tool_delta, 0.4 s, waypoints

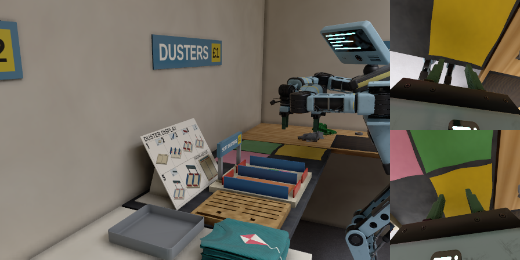R 520 403 1915, 0 100 0, 46 0 89, 50. L 673 401 1837, 0 100 0, 46 0 89, 50. Base. Camera 551, 0 21 98, 100 1 0

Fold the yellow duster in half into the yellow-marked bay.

R493526614501499504500 L492521614500500503500 B500500500
